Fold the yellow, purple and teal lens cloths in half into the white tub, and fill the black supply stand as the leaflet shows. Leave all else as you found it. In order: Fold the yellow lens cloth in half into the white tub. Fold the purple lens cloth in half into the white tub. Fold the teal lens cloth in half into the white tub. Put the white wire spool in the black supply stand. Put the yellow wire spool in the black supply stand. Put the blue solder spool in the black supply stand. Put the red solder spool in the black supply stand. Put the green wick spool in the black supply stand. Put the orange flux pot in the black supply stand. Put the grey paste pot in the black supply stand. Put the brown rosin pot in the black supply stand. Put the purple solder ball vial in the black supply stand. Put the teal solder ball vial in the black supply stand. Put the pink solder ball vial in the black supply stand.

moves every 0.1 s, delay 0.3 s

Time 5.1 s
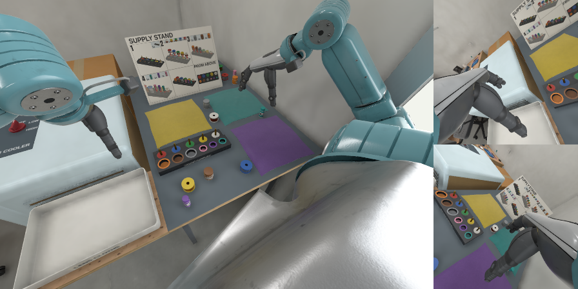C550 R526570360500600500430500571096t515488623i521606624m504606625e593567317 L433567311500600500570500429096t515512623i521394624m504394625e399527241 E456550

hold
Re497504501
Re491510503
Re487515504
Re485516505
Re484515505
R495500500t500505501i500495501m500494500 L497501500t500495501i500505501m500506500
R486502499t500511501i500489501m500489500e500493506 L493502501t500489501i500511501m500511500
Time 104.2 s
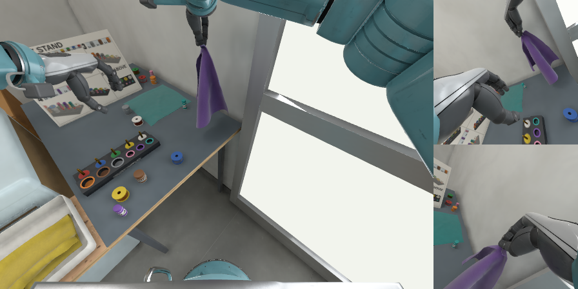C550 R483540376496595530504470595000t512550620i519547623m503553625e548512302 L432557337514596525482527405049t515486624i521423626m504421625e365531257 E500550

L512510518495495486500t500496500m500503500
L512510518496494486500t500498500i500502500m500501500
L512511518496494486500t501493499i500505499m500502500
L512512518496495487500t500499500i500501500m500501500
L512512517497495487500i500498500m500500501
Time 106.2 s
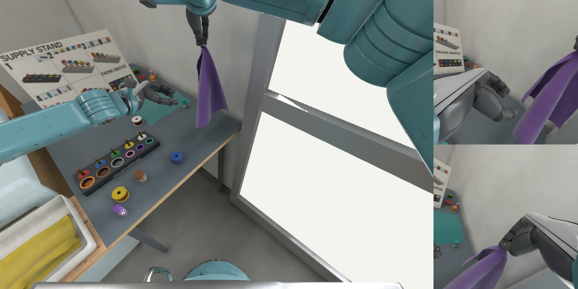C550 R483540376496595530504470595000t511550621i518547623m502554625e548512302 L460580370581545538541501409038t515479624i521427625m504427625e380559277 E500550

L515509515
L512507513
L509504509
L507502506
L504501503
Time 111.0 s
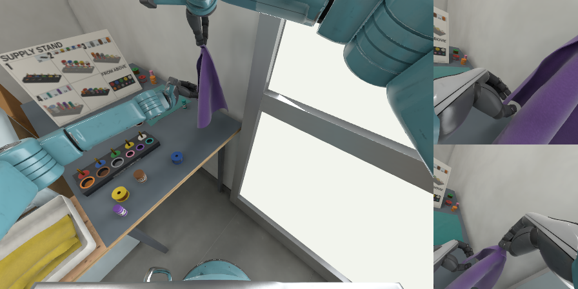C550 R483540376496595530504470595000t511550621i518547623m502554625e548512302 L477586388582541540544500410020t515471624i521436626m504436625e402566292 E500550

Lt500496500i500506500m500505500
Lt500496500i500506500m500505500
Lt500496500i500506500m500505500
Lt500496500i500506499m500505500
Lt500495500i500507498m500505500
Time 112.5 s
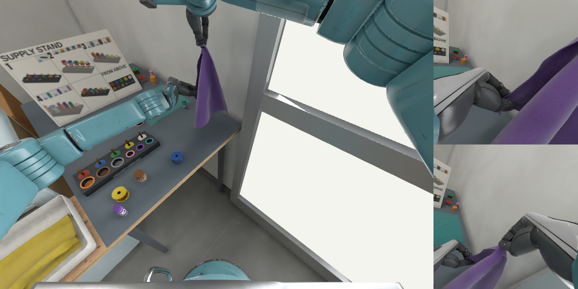C550 R483540376496595530504470595000t511550621i518547623m502554625e548512302 L477586388582541540544500410000t515462625i521450626m505451626e402566292 E500550

hold
hold
hold
hold
hold
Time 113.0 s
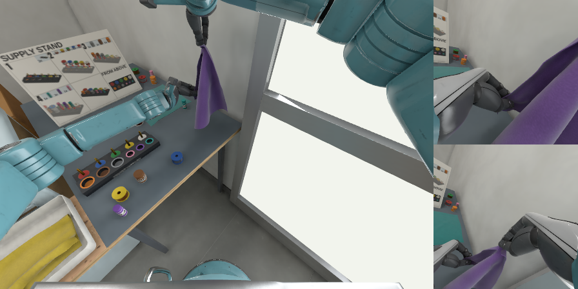C550 R483540376496595530504470595000t511550621i518547623m502554625e548512302 L477586388582541540544500410000t514462625i520450626m505451626e402566292 E500550

hold
hold
hold
hold
hold
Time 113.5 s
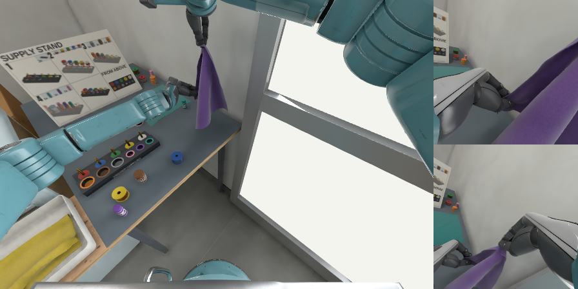C550 R483540376496595530504470595000t511550621i518547623m502554625e548512302 L477586388582541540544500410000t514462625i520450626m505451626e402566292 E500550

hold
hold
hold
hold
hold
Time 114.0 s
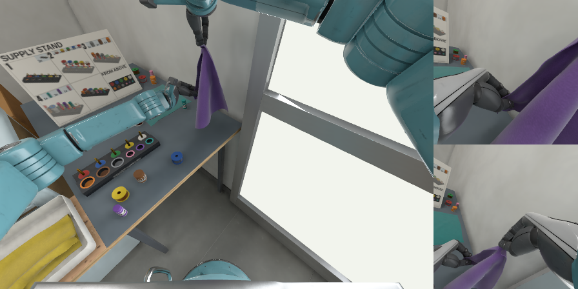C550 R483540376496595530504470595000t511550621i518547623m502554625e548512302 L477586388582541540544500410000t514462625i520450626m505451626e402566292 E500550

hold
hold
hold
hold
hold
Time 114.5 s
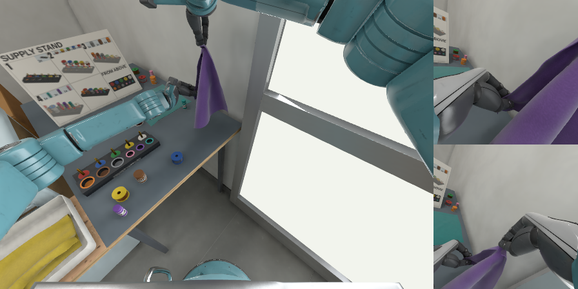C550 R483540376496595530504470595000t511550621i518547623m502554625e548512302 L477586388582541540544500410000t514462625i520450626m505451626e402566292 E500550

hold
hold
hold
hold
hold
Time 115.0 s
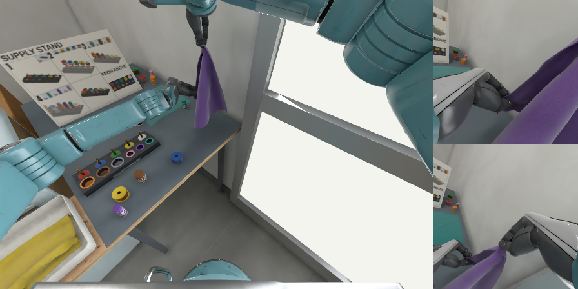C550 R483540376496595530504470595000t511550621i518547623m502554625e548512302 L477586388582541540544500410000t514462625i520450626m505451626e402566292 E500550

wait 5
R500500499 L495498497500500502500
R500501498 L491497494500500505500
R500501496 L485495491499499507500
R499502495500501501500 L482494488498499509500
R499501494 L481493486498500510500
R499501494499501501500 L481492486498500510500
R499501494 L481492486498500511500e482480494
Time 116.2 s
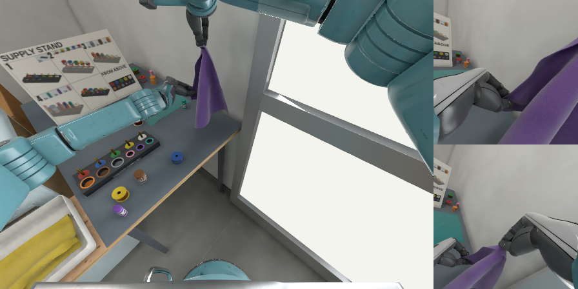C550 R483540375496595530505470595000t511550621i518547623m502554625e548512302 L471585384577549540545503411000t514462625i520450626m505451626e396562290 E500550

R499502495 L482491486499500511500e484480494
R499502495500501501500 L483491486498500511500
R499502494 L483491486498500510500
R499501494 L483490486498500510500
R499501495500501500500 L483490486498500511500
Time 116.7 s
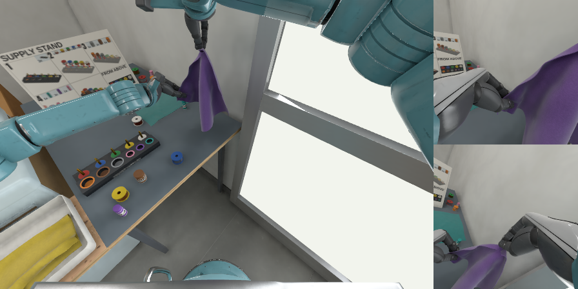C550 R483541372495596529506471596000t511550621i518547623m502554625e549512302 L462581378567563539544509411000t514462625i520450626m505451626e387553286 E500550

R500501495499501501500 L483488486498500511500
R499502494499501501500 L484488486498500510500
R499502494 L486488486498500510500
R499502494500501500500 L487487486498500511500
R499501494500501501500 L488486486498500511500
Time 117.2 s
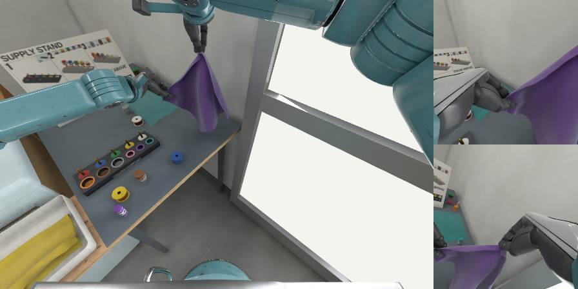C550 R482542369494596529509472596000t511550621i518547623m502554625e550512303 L452576370553576537543514411000t514462625i520450626m505451626e381546282 E500550

R499501494500501501500e500496499 L489485486498499511500
R499502495 L490484486499499510500
R499502495500501501500 L491484486499500510500e496484496
R499501494 L491483487498500511500
R499501494499501501500 L492482487498500511500
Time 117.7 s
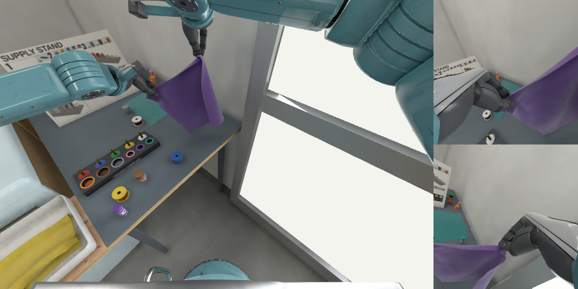C550 R481543366493595529511472595000t511550621i518547623m503554625e551511302 L445568361535587535540520410000t514462625i520450626m505452626e378539279 E500550

R499502495 L493483487498500511500
R499502495500501501500 L493482488498499510500
R499501494500501501500 L495482488498499510500
R500501494 L496482488498500511500
R500502495 L497481488498500511500
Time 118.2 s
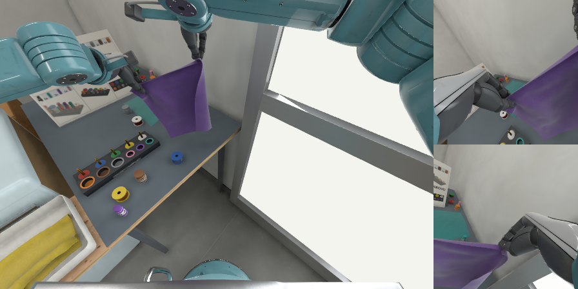C550 R481544363492596529513473595000t511550621i518547623m503554625e551511302 L439559354518593533536525410000t514462625i520450626m505452626e377532279 E500550

R499502495500501501500 L498481488498500510500
R499501495 L499483489498500509500
R500501496 L500486491499499508500
R500501497499501500500 L500489493499499507500
R500501498 L501491495499500505500
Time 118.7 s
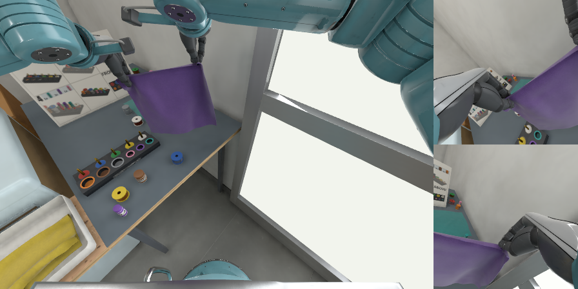C550 R480545360491595529514473595000t511550621i518547623m503554625e552511302 L437550348501595530531528409000t514462625i520450626m505452625e380525280 E500550

R500500498 L500493496499500504500
L500495497
hold
hold
hold
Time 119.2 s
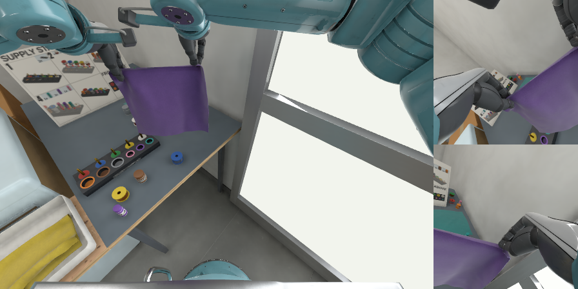C550 R480545358491596528515474595000t511550621i518547623m503554625e552511302 L437545345491596528529530409000t514462625i520450626m505452626e382522282 E500550

hold
hold
hold
hold
hold
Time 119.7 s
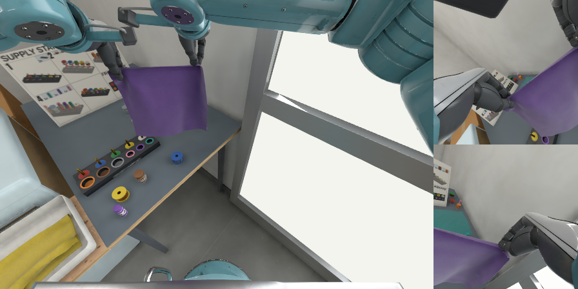C550 R480545358491596528515474595000t511550621i518547623m503554625e552511302 L437545345491596528529529409000t514462625i520450626m505452626e382522282 E500550

hold
hold
hold
hold
hold
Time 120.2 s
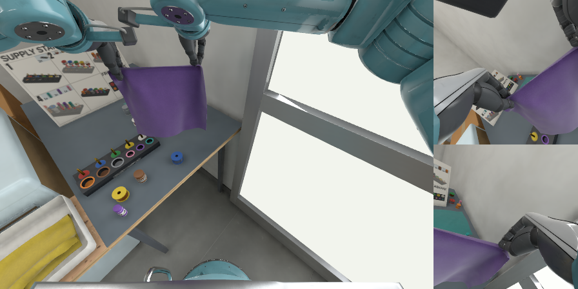C550 R480545358491596528515474595000t511550621i518547623m503554625e552511302 L437545345491596528529529409000t514462625i520450626m505452626e382522282 E500550

hold
hold
hold
hold
hold
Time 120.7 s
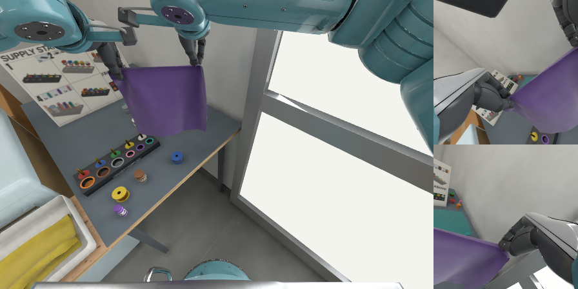C550 R480545358491596528515474595000t511550621i518547623m503554625e552511302 L437545345491596528529529409000t514462625i520450626m505452626e382522282 E500550

hold
hold
hold
hold
hold
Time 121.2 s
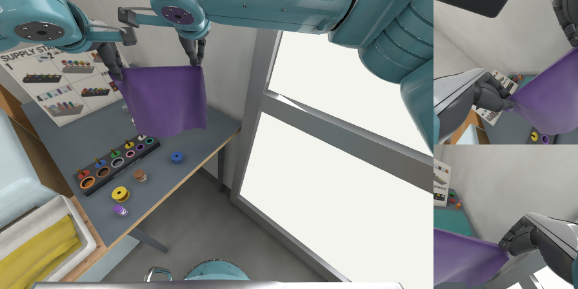C550 R480545358491596528515474595000t511550621i518547623m503554625e552511302 L437545345491596528529529409000t514462625i520450626m505452626e382522282 E500550

hold
hold
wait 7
B497503505
B491508516
B482515530
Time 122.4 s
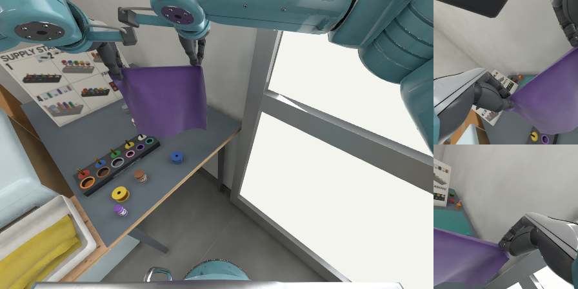C550 R480545358491596528515474595000t511550621i518547623m503554625e552511302 L437545345491596528529529409000t514462625i520450626m505452626e382522282 E500550

L496499498500500500500 B474521543
B467526554
B461530563
R500500499 B457533569
Ri501489495 L500499498 B456534571
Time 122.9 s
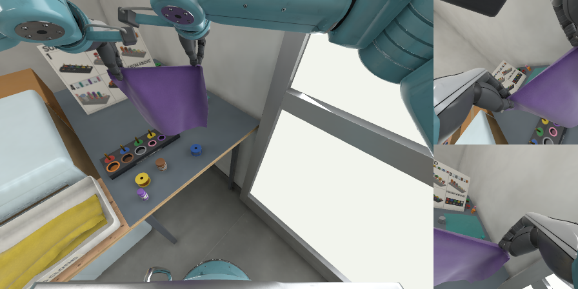C550 R480545358491596528515474595000t511550621i518547623m503553625e556511303 L437545345491596528529529409000t514462625i520450626m505452626e385522287 E500550

B456533571
R501500500501500501500m502490495 B458531568
Ri498492495 B463529562
Ri497493496m501490495 B468525553
B475520542
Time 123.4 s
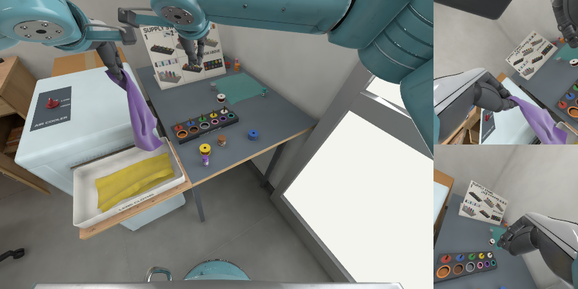C550 R480545358491595528515473595000t513551621i523544622m504554626e556511303 L437545345491596528529529409000t514462625i520449626m505452625e386522287 E500550

Rt503510495i496497498m500492496 B483514529
Rt502503499i497501501m500495498 B491508515
Rt501495502i499505502m500498499
Rt502493502i501504502m500498499
Rt502494502i501504502
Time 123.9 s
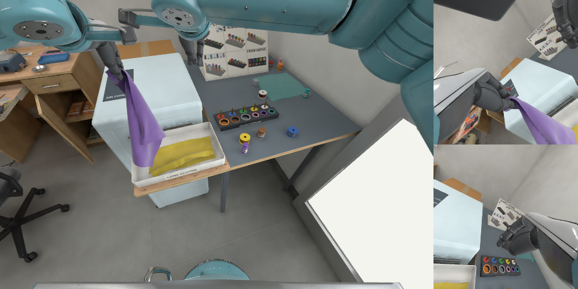C550 R480545359491595529516473595000t512550620i521546623m504554626e552511303 L437545345491596528529529409000t514462625i520450626m505452625e382522282 E500550

Ri501504502m500498499
Rt501494501
Ri502504501
Ri502504502m500499500
hold
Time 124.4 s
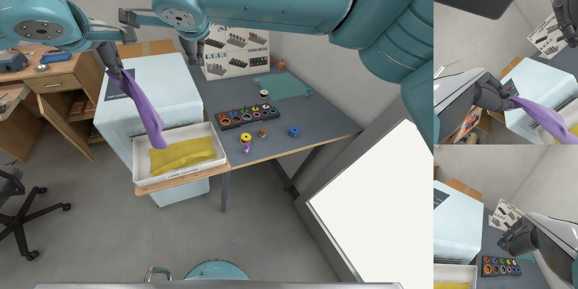C550 R480545358491595529515473595000t512549621i522547624m504554626e552511302 L437545345491596528529529409000t514462625i520450626m505452625e382522282 E500550

hold
Rt500497501
Rt500503499i499497499m500497499
Rt502513495i498490496m500494497
Rt503521490i496485492m501492495
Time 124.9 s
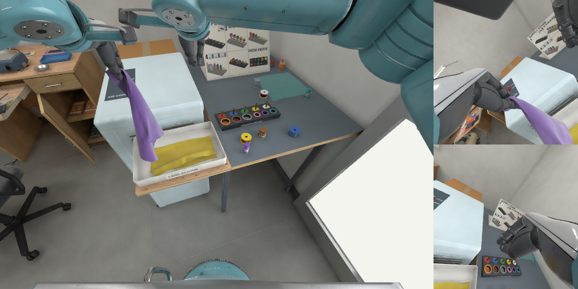C550 R480545358491595528515473595000t513544621i524551626m504554626e552511302 L437545345491596528529529409000t514462625i520450626m505452625e382522282 E500550

Rt502515493i498490494m501494496
Rt501505498i499498499m501497498
Rt500497501i500504502m500499500
Rt500494502i499507503m500499500
Rm500499500
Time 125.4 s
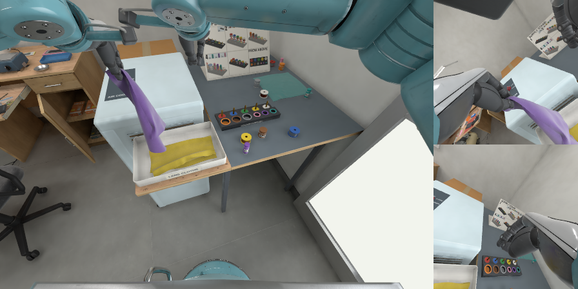C550 R480545358491595528515473595000t513549620i524544623m504553625e552511302 L437545345491596528529529409000t514462625i520450626m505452625e382522282 E500550

Ri500503501
hold
Rt500498501
Ri500499500
hold
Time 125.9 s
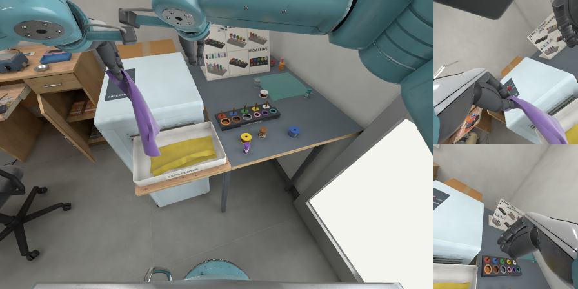C550 R480545358491595528515473595000t513545621i523551626m503553626e552511302 L437545345491596528529529409000t514462625i520450626m505452625e382522282 E500550

hold
hold
Rm500499499
hold
Ri499499499m501498499
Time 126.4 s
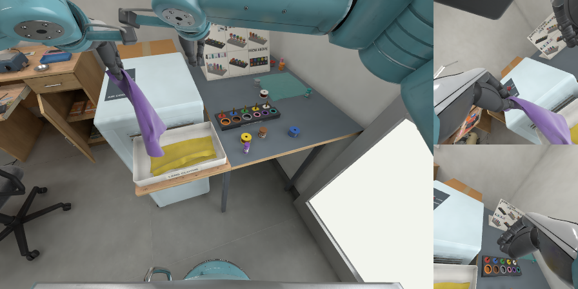C550 R480545358491595528515473595000t512544622i523551626m503553626e552511302 L437545345491596528529529409000t514462625i520450626m505452625e382522282 E500550

hold
hold
Ri500499500
hold
hold
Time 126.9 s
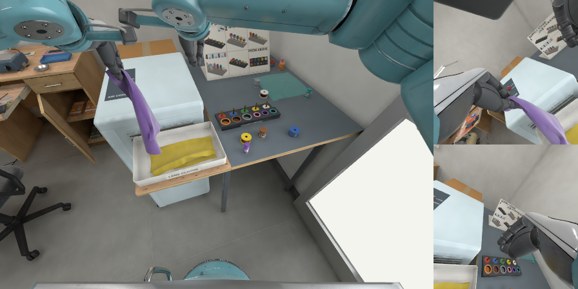C550 R480545358491595528515473595000t512543622i522551625m504552625e552511302 L437545345491596528529529409000t514462625i520450626m505452625e382522282 E500550

hold
Ri499498499
hold
hold
hold
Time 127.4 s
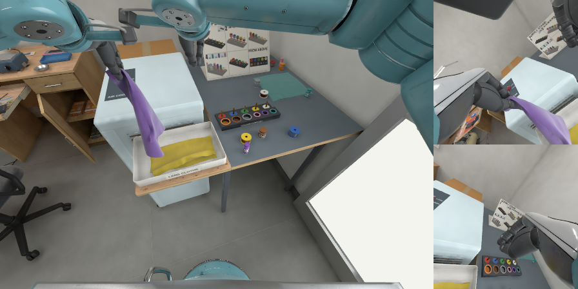C550 R480545358491595528515473595000t512543622i522550625m504552625e552511302 L437545345491596528529529409000t514462625i520450626m505452625e382522282 E500550

hold
hold
hold
hold
hold
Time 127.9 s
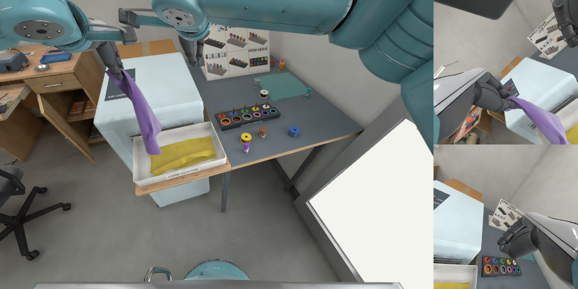C550 R480545358491595528515473595000t512543622i522550625m504552625e552511302 L437545345491596528529529409000t514462625i520450626m505452625e382522282 E500550

hold
Rt500501501
hold
Rt500501500
hold
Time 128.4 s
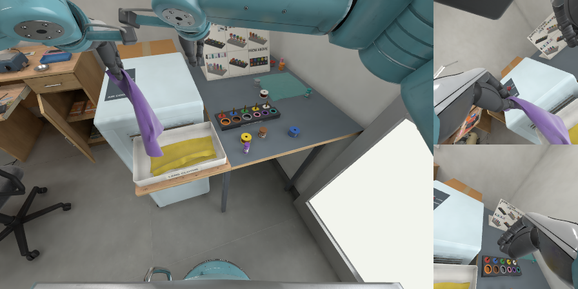C550 R480545358491595528515473595000t512543622i522550625m504552625e552511302 L437545345491596528529529409000t514462625i520450626m505452625e382522282 E500550

hold
hold
hold
hold
hold
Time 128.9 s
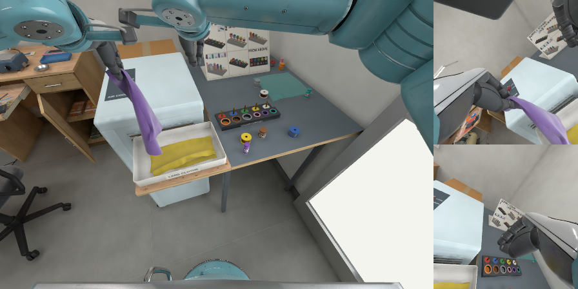C550 R480545358491595528515473595000t512543622i522550625m504552625e552511302 L437545345491596528529529409000t514462625i520450626m505452625e382522282 E500550

hold
R503503498500500502500i500499500m500499500 L501499500500499500500
R506507496500501504500t500494501i501505501m500505500 L502498501500497500500
R510511495500501507500t500484501i501514501m500514501 L504497502501496500500
R512513494501502508500t500478501i501520500m500518500 L504496502501495501500
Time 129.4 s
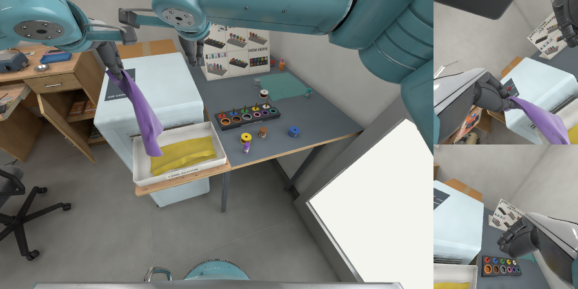C550 R481545358490595529516473595000t512543622i522550625m504552626e553512303 L437545345491596528530529409000t514462625i520450626m505452625e382522282 E500550

R512514493501502509500t501482501i500518500m500515500 L505496502501494501500
R509515490501501509500i499511499m500509499 L503495503501493500500
R508515490502500509500 L503496504499492499500
R507514491504500508500t501499500i499502500 L504496504498490499500e516487509
R508513493504502508500 L506496503498490500500e517485509
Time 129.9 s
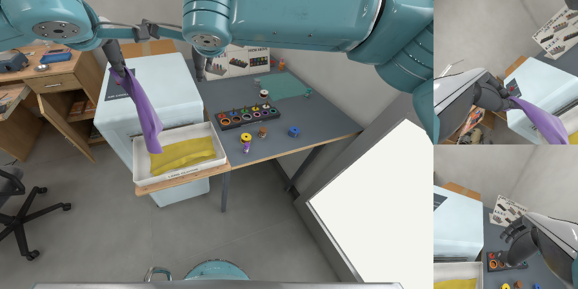C550 R487553355475593528525478594035t513521624i522571625m504572625e564517304 L440543346487594531536533413000t514462625i520450626m505452625e386520286 E500550

R508513493502502508500t501500500 L505496502499491500500e515487507
R507513494501502508500 L504498502499492500500e513490506
R505513495501502509500t501500501i499500500 L505498502500492501500e514489506
R504512496501502509500 L505498502500492501500e514490506
R504511496501502509500 L505498502501492500500e514490505
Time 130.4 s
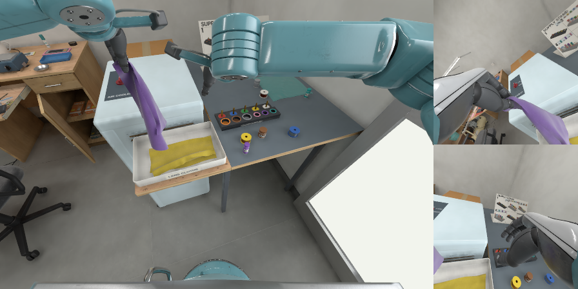C550 R490559351462587532531479593037t514521624i522573626m504573625e573524304 L442541347483595527550531419000t514462625i520450626m505452625e393514289 E500550

R503511497500502509500t501500500 L505499502501492500500e515491505
R502511498500502509500 L506499503500492500500e516491505
R501510498501502509500 L506499503500491500500e516491505
R499510497501502509500 L505499503501491501500e516492505
R498510496501501509500 L505500502500491501500e517489503
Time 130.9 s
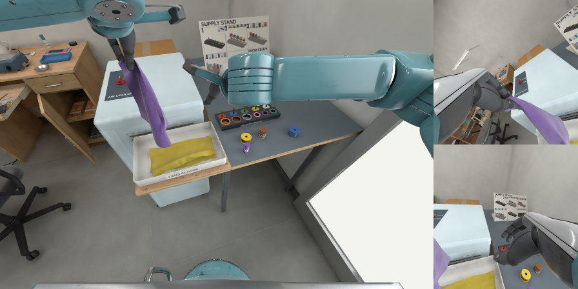C550 R491565349449578535537484591037t515521625i521573626m504573625e578532303 L445540348479595525561532428000t514462625i520450626m505452625e401509292 E500550

R497510497500502509500 L505500502500491500500e518486501
R496509497500502509500 L506500503500491500500e518487501
R495508496501501508500 L506499502501491500500e519488501
R494508496501501508500 L505499502501491500500e519488500
R494508497500502508500 L505500502500491500500e519489500
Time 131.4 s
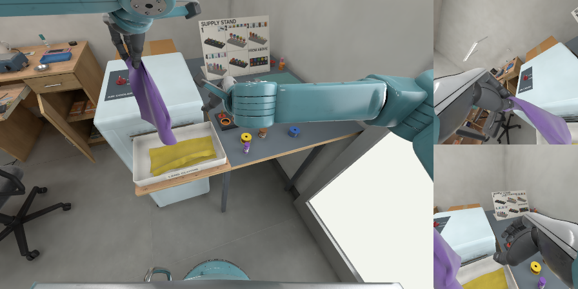C550 R489569348439570537542489590037t515521624i521573626m504573625e580540302 L447540349475594521571533438000t514461625i520450626m505452625e410503294 E500550

R493507497500502508500 L505500503500491500500e520490500
R492507496501502507500 L505500502500491501500e520492500
R491506496501501507500 L505499502500491501500e520494501
R491505496501501507500 L505499502500491500500e520494500
R491505496500501506500 L504500502500491500500e517495499
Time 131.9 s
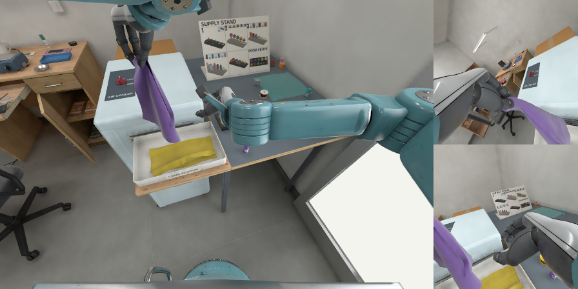C550 R485573346430560540546494589037t515521624i521573626m504573625e579547302 L450540351471594517581534451000t514461625i520450625m505452625e421498294 E500550

R492505497500501505500 L504500502501493500500e516497500
R494503498500501505500e495515498 L503499501501494500500e512497500
R495502498500501504500e496517497 L502500501500496500500
R496501499e496514497 L502500501500497500500e508497499
R497501500501500501500e497511498 L501501501500498500500e508496498
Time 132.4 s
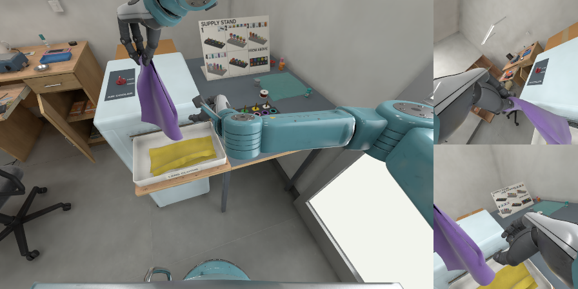C550 R481575344425552541548499588037t515521624i521573626m504573625e576553302 L452540351468594513587534464000t514462625i520450625m505452625e430495294 E500550

R499501500 L500499500
hold
hold
hold
hold
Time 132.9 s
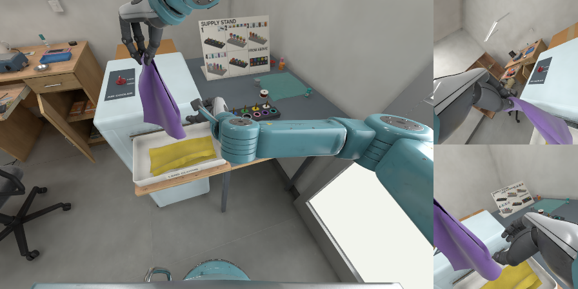C550 R480575344424550542548499588037t515521624i521573626m504573625e575558301 L452540351468594512588534467000t514462625i520450625m505452625e432494293 E500550

hold
hold
hold
hold
hold
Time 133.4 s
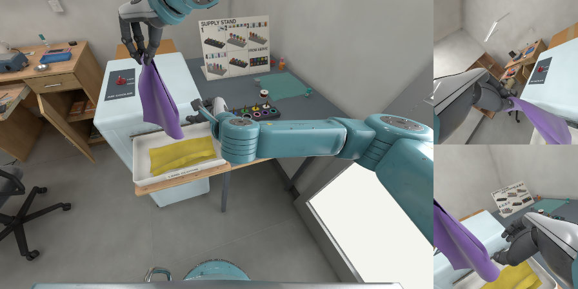C550 R480575344424550542548500588037t515521624i521573626m504573625e575558301 L452540351468594512588534467000t514462625i520450625m505452625e432494293 E500550

hold
hold
hold
hold
hold
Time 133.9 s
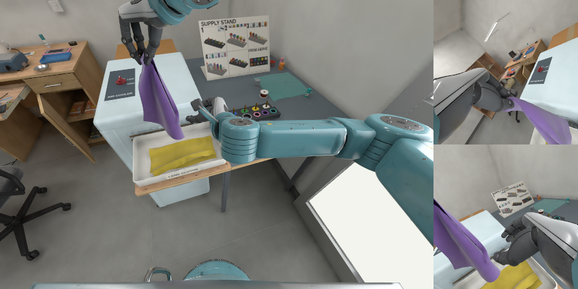C550 R480575344424550542548499588037t515521624i521573626m504573625e575558301 L452540351468594512588534467000t514462625i520450625m505452625e432494293 E500550

hold
hold
hold
hold
hold
